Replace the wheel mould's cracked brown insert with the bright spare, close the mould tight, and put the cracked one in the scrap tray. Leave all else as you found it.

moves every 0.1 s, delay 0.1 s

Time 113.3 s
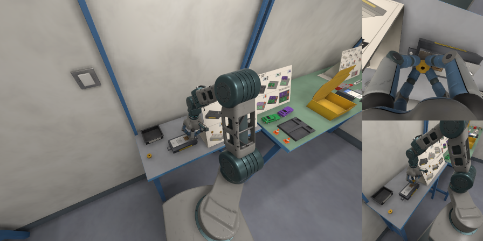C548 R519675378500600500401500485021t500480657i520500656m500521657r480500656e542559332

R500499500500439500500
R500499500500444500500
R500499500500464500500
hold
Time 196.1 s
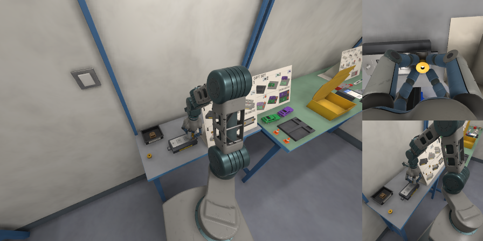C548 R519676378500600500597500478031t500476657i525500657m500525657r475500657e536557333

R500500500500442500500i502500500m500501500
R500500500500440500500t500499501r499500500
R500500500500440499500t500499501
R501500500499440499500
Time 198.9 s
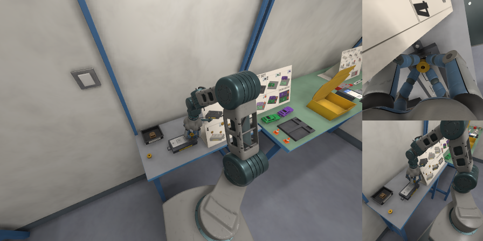C548 R519676378500600501420501439024t500479658i522500658m500522658r478500657e543560332

R500500500500552500500t500512493i482500490m500482491r517500491
R499500500500554500500t500514492i478500487m500479488r520500489
R499499500500554500500i479500488
R499499500500554501500m500480489
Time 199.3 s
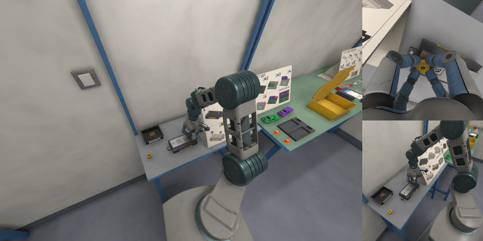C548 R519677378501600501401501513021t500480656i520500657m500521656r480500656e542560332

R499499500500554501500
R499499500500554500500
R499499501500554500500
R499499501501554500500
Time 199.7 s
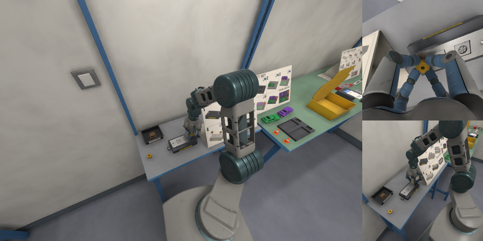C548 R519677378501600500440500580021t500480656i520500656m500521656r480500656e541559333

R499499501501554500500e500499498
R500499501500554501500
R500499501500554501500
R500499501500551500500
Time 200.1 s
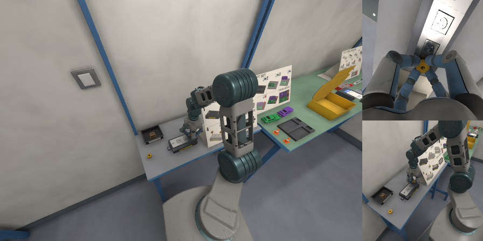C548 R519677378500600500515500599021t500480656i520500656m500521656r480500656e540559333

R500499501501532500500
R500499501501512500500
hold
hold
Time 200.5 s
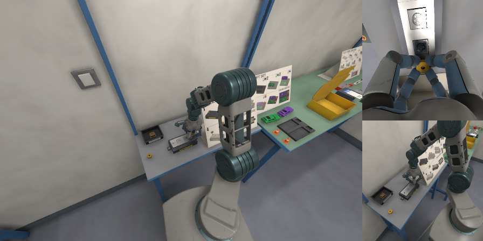C548 R519677378501600500543499590021t500480656i520500656m500521656r480500656e539558333

R500498501500513500500t500515492i476500486m500476486r522500487
R500498501500527500500t500521488i467500478m500468479r531500480
R500499501500533500500t500522487i466500477m500466478r532500479
R500498501501534500500m500466477
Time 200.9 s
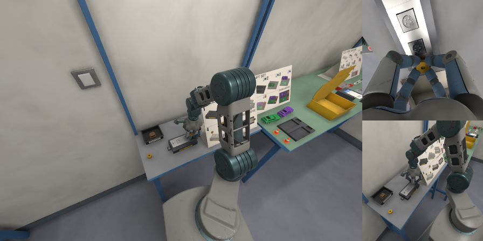C548 R519677378501600500568500573020t500481656i520500656m500520656r480500656e539558333

R500498501501534500500
R500498501501534500500
R500498501500534501500
R500498501500534501500
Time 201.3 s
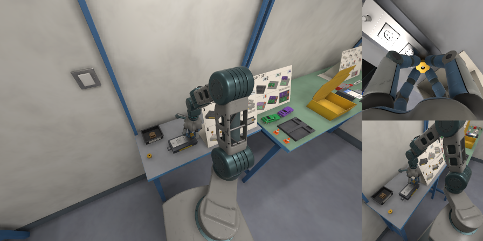C548 R519677378500600500595500531020t500481656i520500656m500520656r480500656e537557334

R500498501501534500500
R500498501501534500500
R500498501500534500500
R500498501500534500500
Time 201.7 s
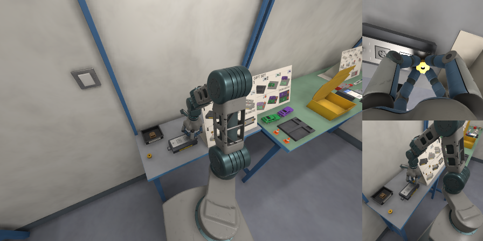C548 R519677378500600500598500482020t500481656i520500656m500520656r480500656e536557334

R500498500501534500500e500499498
R500498500501533500500
R500500500500499500500
hold
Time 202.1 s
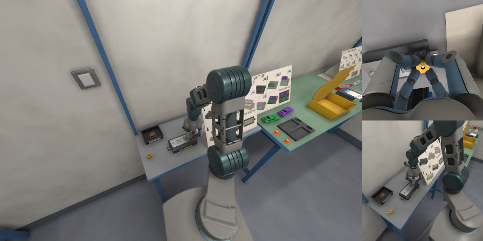C548 R519677378500600500589500454020t500481656i520500656m500520656r480500656e535557334

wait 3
Rt500519490i469500480m500469480r529500482
Rt500509496i485500493m500485493r514500493
Rt500499500i501500500m500501500r499500500
Rt500497500i503500500m500503500r497500500
Rt500496500i504500500m500504500r496500500
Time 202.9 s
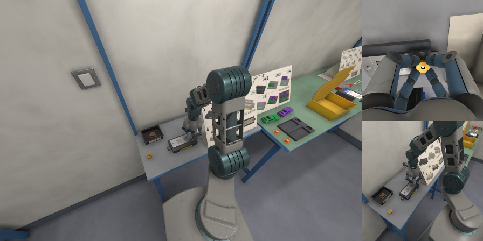C548 R519677378500600500591500459023t500480656i521500657m500522657r479500656e535557334

Rt500493500i506500500m500506500r494500500
Rt500493501i506500501m500506501r493500501
Rr495500501
hold
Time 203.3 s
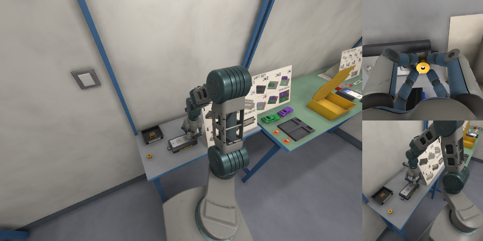C548 R519677378500600500591500459037t500472657i527500657m500528657r473500657e535557334

R501496500
R501492500
R500486499500499500500
R498481499500498500500
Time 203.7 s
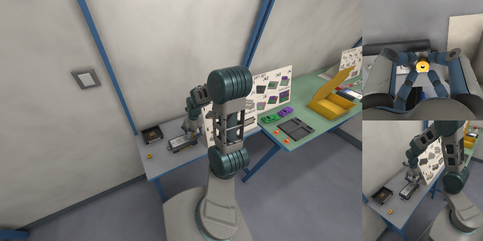C548 R519675378500600500591500460039t500471657i529500658m500529658r471500657e537556331

R492483496501490501500
R486490492501480501500
R477496488502468501500
R468499484504457502500
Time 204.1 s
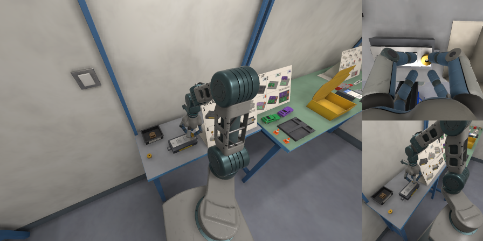C548 R515669375499600502598501480039t500471657i529500658m500529658r471500657e537554326

R463500480506450502500
R462499479507447502500
R461500479507446501500
R461500479508446500500
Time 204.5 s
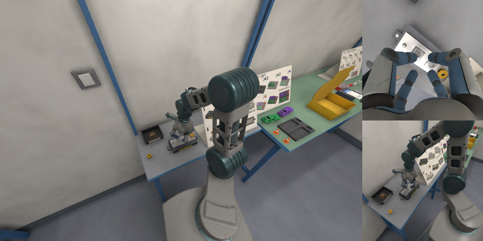C548 R499668367493599508586502551039t500471657i529500658m500529658r471500657e534553321

R461500479509447499500
R461500479510447498500
R461500480511447497500e491502496
R461500479511447497500
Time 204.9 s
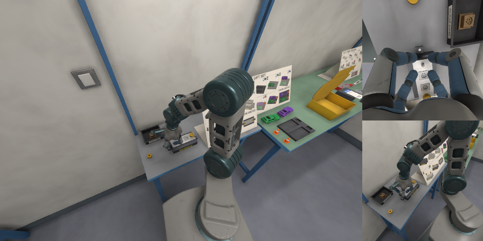C548 R482669358487598514524490597039t500471657i529500658m500529658r471500657e530553318

R462499479512447496500
R461500479513448495500
R463501480513451495500
R467502482513456495500
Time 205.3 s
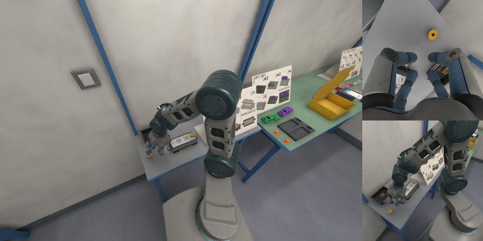C548 R466669349480596519450473582039t500471657i529500658m500529658r471500657e523554316

R475504486511466496500
R483506491507478497500
R492505496503489498500
R498502499501496500500
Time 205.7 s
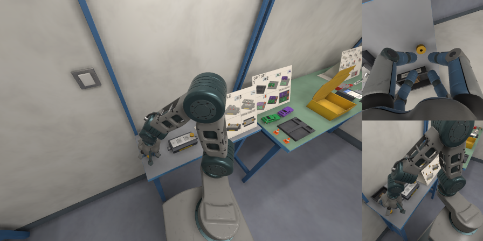C548 R456671344477595522418469549039t500471657i529500658m500529658r471500657e516555315

hold
hold
hold
R499502501498501498500
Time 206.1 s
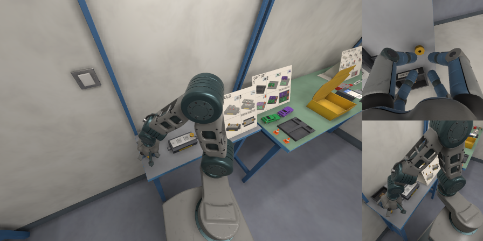C548 R456671344476594522418468547039t500471657i529500658m500529658r471500657e516555315

R499505502495500495500
R497511504491500491500
R496515505488500488500
R496518505488500487500
